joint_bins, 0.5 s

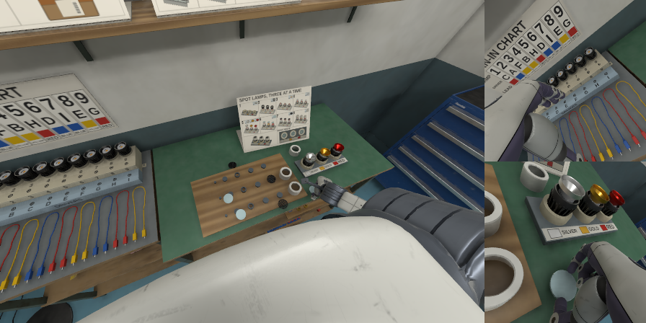R joints -40 47 2 110 -2 -53 87, 299 -481 14, 4 3 -100, 64 -77 0, 25, tips 16 19 107, 16 74 108, 6 45 65, -10 41 58, -22 41 53. L joints -13 64 43 122 71 -90 13, 412 470 401, 0 0 -100, -100 0 0, 96, tips 15 12 123, 21 -106 124, 4 -106 125, -13 -107 122, -28 -104 102. Torso joints 845. Base. Head -22 55. Camera 117 -27 746, 53 -21 -82, -37 -93 0

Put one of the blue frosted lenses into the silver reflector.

148 160 140 136 175 104 114 26 128 128 128 128 128 128 128 128 128 127 129 128 128 129 127 128 128 128 128 128 128 128 255 128 128 128 128 128 128 128 128 128 128 128 128 128 128 128 128 128 128 128 128 128
